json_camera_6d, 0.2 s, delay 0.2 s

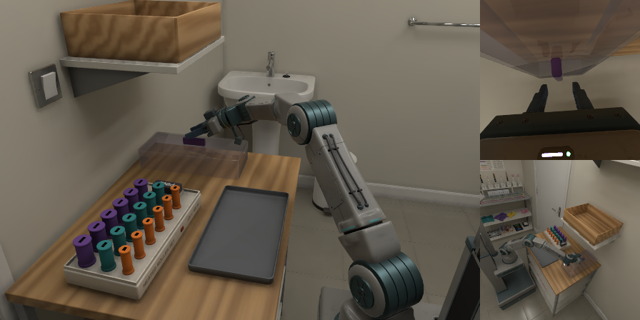R -166 -94 1278, -87 32 38, -21 45 -87, 45. Base. Camera 1450, 1 -89 -46
{"arm": {"position": [-0.166, -0.094, 1.278], "rotation": [0.449, 0.833, 0.324, -0.213, 0.452, -0.866], "gripper": 0.045}, "base": [0.000, 0.000, 0.000]}

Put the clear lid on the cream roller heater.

{"arm": {"position": [-0.165, -0.075, 1.289], "rotation": [0.446, 0.835, 0.323, -0.213, 0.450, -0.867], "gripper": 0.045}, "base": [0.000, 0.000, 0.000]}
